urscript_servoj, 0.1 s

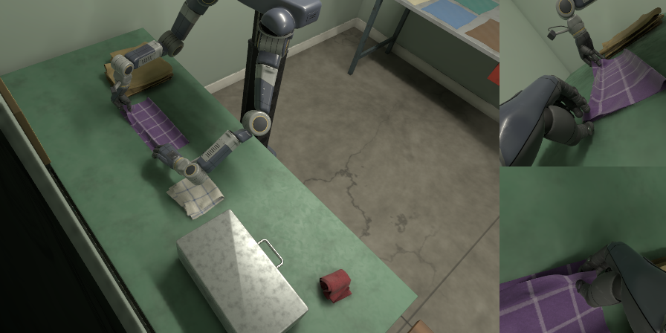R joints 23 36 -42 71 14 -93 64, 524 -190 826, -30 34 -89, 59 -67 -45, 0, tips 15 47 121, 21 56 125, 4 55 124, -12 52 122, -27 54 109. L joints 33 46 -63 32 121 -78 -111, 535 122 825, 5 -58 -82, -12 81 -58, 14, tips 15 -32 124, 21 -61 125, 4 -61 125, -13 -62 122, -28 -64 109. Torso joints 635. Base. Camera 946 981 2041, -44 -40 -80, -76 64 10
servoj([0.4059, 0.6211, -0.7338, 1.2343, 0.2482, -1.6294, 1.1193]) # right
rq_move(255) # right
set_thumb([0.015, 0.047, 0.121]) # right
set_index([0.021, 0.056, 0.125]) # right
set_middle([0.004, 0.055, 0.124]) # right
set_ring([-0.012, 0.052, 0.122]) # right
set_little([-0.027, 0.054, 0.109]) # right
servoj([0.5811, 0.8050, -1.1079, 0.5627, 2.1069, -1.3698, -1.9306]) # left
rq_move(217) # left
set_thumb([0.015, -0.032, 0.124]) # left
set_index([0.021, -0.061, 0.125]) # left
set_middle([0.004, -0.061, 0.125]) # left
set_ring([-0.013, -0.062, 0.122]) # left
set_little([-0.028, -0.064, 0.109]) # left
set_torso([0.635])
set_base([0.000, 0.000, 0.0000])

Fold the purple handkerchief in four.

set_thumb([0.019, 0.065, 0.111]) # right
set_index([0.020, 0.041, 0.119]) # right
set_middle([0.004, 0.051, 0.121]) # right
set_little([-0.027, 0.055, 0.109]) # right
servoj([0.5777, 0.8260, -1.1127, 0.5412, 2.0986, -1.3785, -1.8673]) # left
rq_move(216) # left
set_index([0.021, -0.062, 0.125]) # left
set_little([-0.028, -0.065, 0.109]) # left
set_base([0.000, 0.000, 0.0002])
